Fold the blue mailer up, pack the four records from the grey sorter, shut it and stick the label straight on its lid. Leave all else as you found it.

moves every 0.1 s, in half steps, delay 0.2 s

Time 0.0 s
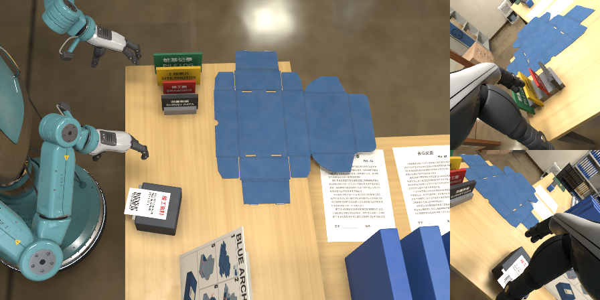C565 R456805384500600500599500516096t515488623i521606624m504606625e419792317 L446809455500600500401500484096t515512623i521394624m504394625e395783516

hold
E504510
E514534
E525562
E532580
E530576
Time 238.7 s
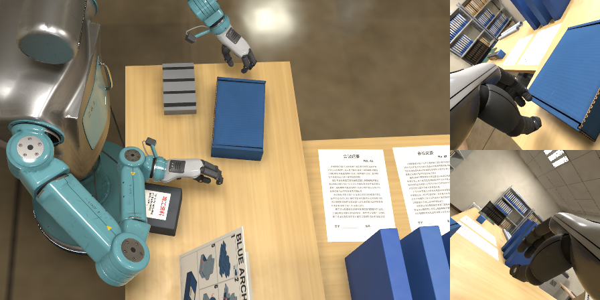C565 R515828376569572492571430492023t515528624i521566625m504567625e466787314 L533831471512599493412514546030t515475624i521431625m504430625e464789546

R495502472500502494500
R500502492
hold
hold
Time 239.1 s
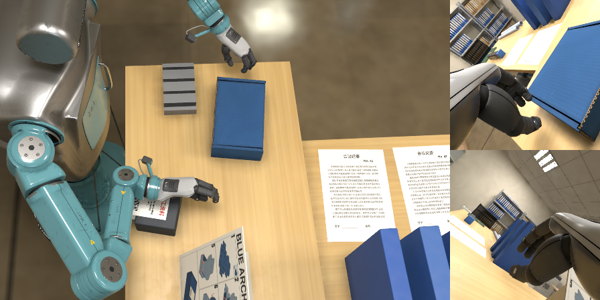C565 R513828366573567491567426491024t515527624i521566625m504567625e454787304 L533831471512599493412514546030t515475624i521431625m504430625e464789546

hold
R500490502e468526493 L500490500e498500498
R500474502e428546487 L500474500500500498500e492498494
R498458498e410542492 L498458498e488494490
R498448498e414530502 L498450500e488490486
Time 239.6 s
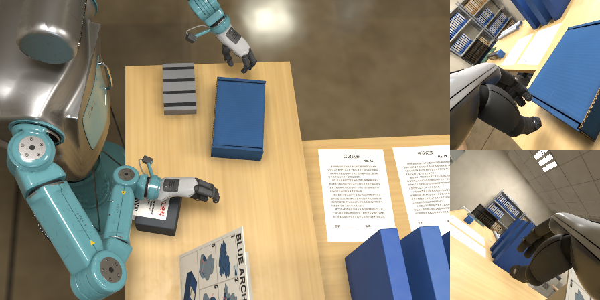C565 R514828366573567491567426491024t515527624i521566625m504567625e452789304 L533831471512599493412514546030t515475624i521431625m504430625e464789546

R500450500e420526512 L500452500e490488484
R502460500e426524521 L502460500e490486484
R502476498e429532529 L502476500e490494484
R500492498e441540527 Le494508488
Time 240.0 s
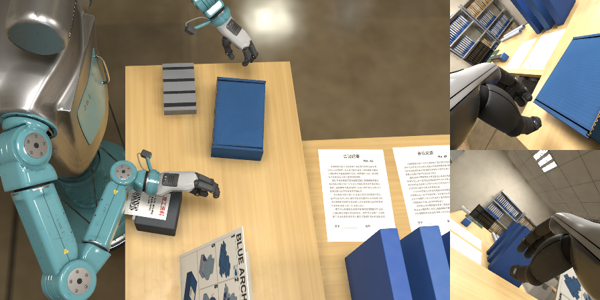C565 R513818366573568491567426491024t515527624i521566625m504567625e435797304 L533821471513599493413514546030t515475624i521431625m504430625e462787544

R500502498e466528517
hold
L500498500500500500500
hold
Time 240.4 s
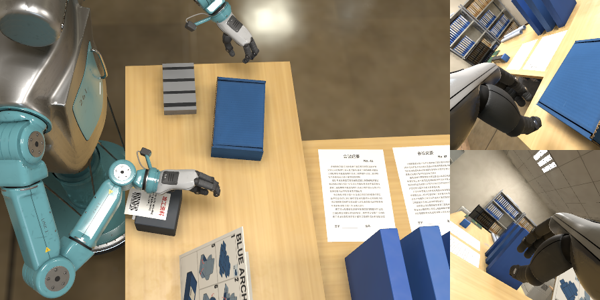C565 R513815365573568491567426491024t515527624i521566625m504567625e423803309 L533818471512599493412514546030t515475624i521431625m504430625e460788541

hold
B494499500
B482497500
B468494500
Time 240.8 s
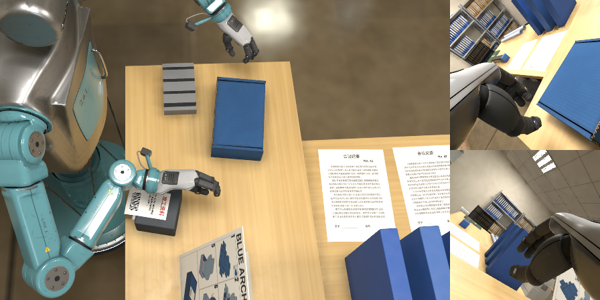C565 R513815365573567491567426491024t515527624i521566625m504567625e423803309 L533818471512599493412514546030t515475624i521431625m504430625e460787541

B456492501
B447491501
B442490501
B441490501
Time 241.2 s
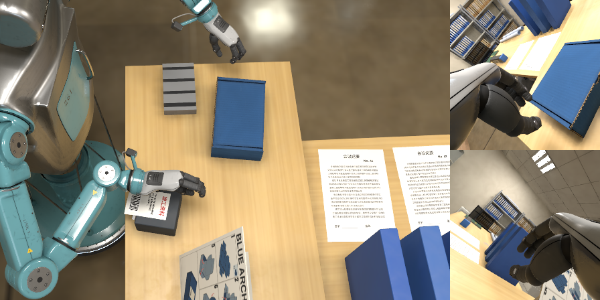C565 R501815364573567491567426491024t515527624i521566625m504567625e411803308 L520818470512599493412514546030t515475624i521431625m504430625e448787540

B443490501
B450491500
B460493500
B473496500
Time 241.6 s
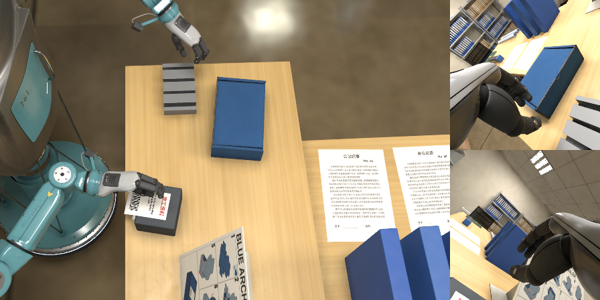C565 R475815363574567491567426491024t515527624i521566625m504567625e386803306 L494818469512599493412514546030t515475624i521431625m504430625e422787538

B487498500
hold
hold
hold
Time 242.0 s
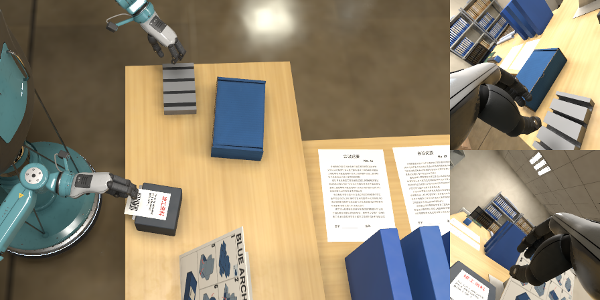C565 R462815362574567491567426491024t515527624i521566625m504567625e372803305 L481818468513599493412514546030t515475624i521431625m504430625e409787537

hold
hold
hold
R484518506500500496500
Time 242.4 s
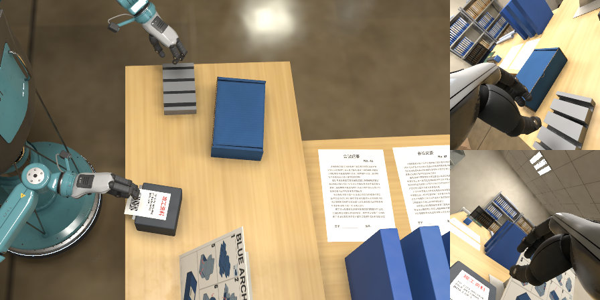C565 R463815362573567491567426491024t515527624i521566625m504567625e373803305 L482818468512599493412514546030t515475624i521431625m504430625e409787537

R464534515498500490500
R450548521498502486500
R446556521498502484500
R450560521498502486500
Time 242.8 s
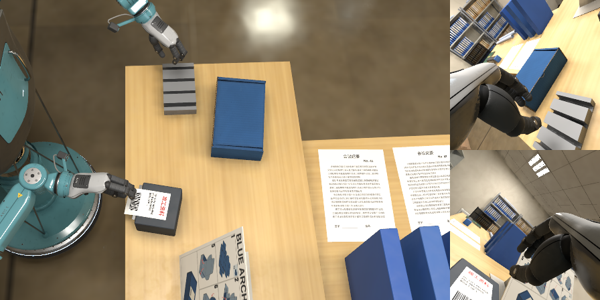C565 R459818363576565491564424492024t515527624i521566625m504567625e370805306 L482818468512599493412514546030t515475624i521431625m504430625e409787537

R460562517498500486500e474522520
R478562510498500488500e488518520
R492560504498500490500
R500554502498500492500
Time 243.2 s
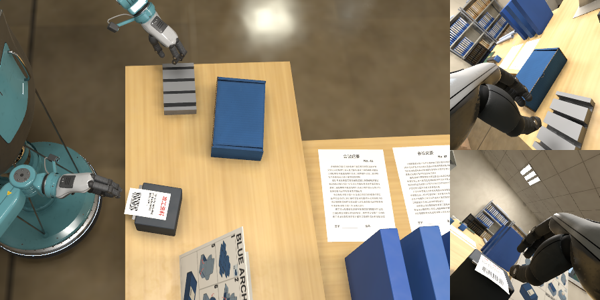C565 R449830367582556489556417492024t515527624i521566625m504567625e362811310 L482818468512599493412514546030t515475624i521431625m504430625e409787537

R502546500500500494500
R502528500500500496500
hold
hold
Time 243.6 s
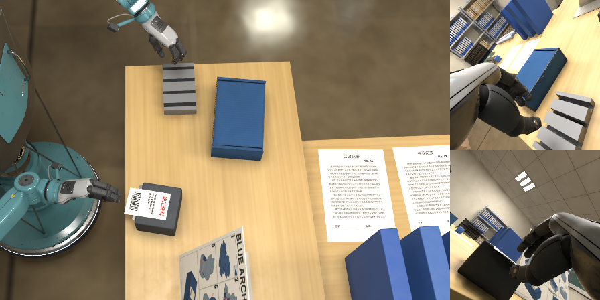C565 R449841368586550488550414493024t515527624i521566625m504567625e361814315 L482818468512599493412514546030t515475624i521431625m504430625e409787537

hold
hold
R518502496
R536502493
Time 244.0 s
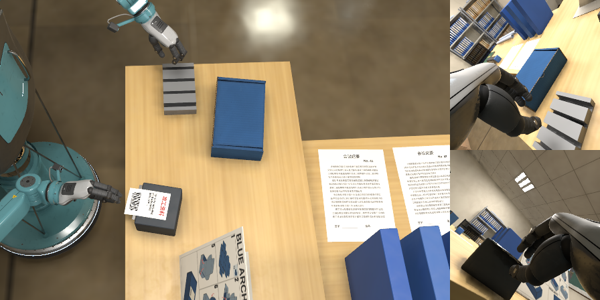C565 R449842368586550488549413493024t515527624i521566625m504567625e361815315 L482818468512599493412514546030t515475624i521431625m504430625e409787537

R542502493
R538502493
R532502493
R526502496
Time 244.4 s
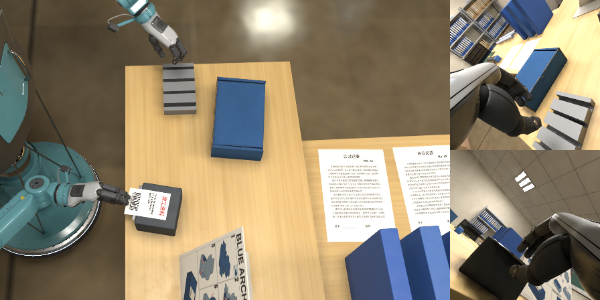C565 R456843367586550488549413493024t515527624i521566625m504567625e364815316 L482818468512599493412514546030t515475624i521431625m504430625e409787537

R514502498
hold
hold
Rt500503500i500497500m500497500
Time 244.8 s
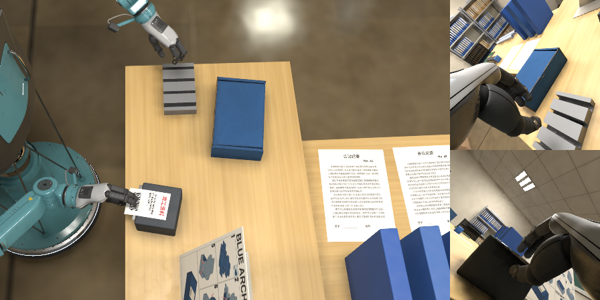C565 R460843366586550488549413493024t515527624i521566625m504567625e366816317 L482818468512599493412514546030t515475624i521431625m504430625e409787537

Rt500505500i500495500m500495500
Ri500494500m500495500
Rt500504500i500494500m500495500
Rt500504500i500494500m500495500
Rt500504500i500494500m500495500
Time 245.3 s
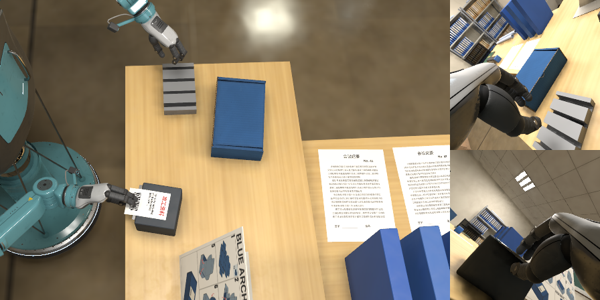C565 R460843366586550488549413493015t515532624i521561626m504562625e366815317 L482818468512599493412514546030t515475624i521431625m504430625e409787537

Rt500504500i500500499m500495500
Rt500504500m500500499
Rt500504500
Rt500504500
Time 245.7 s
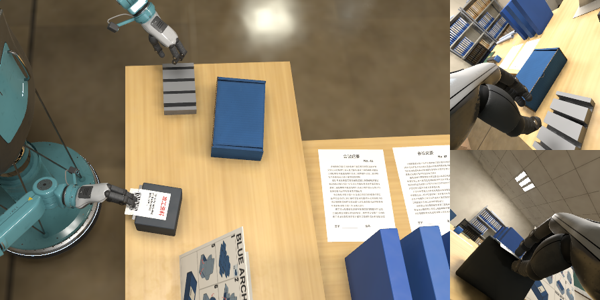C565 R460843366586550488549413493007t515536624i521558626m504558626e366815317 L482818468512599493412514546030t515475624i521431625m504430625e409787537

Rt500504500i500501500
hold
Rt500503499i500498500m500499500
Rt500504498i500496499m500498499
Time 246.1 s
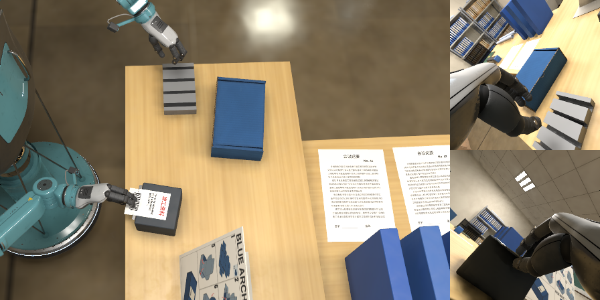C565 R460843366586550488549413493004t515540624i521560625m504560625e366815317 L482818468512599493412514546030t515475624i521431625m504430625e409787537

hold
Rt500505498i499495499m500497499
hold
Rt500505498i499495498m500496499
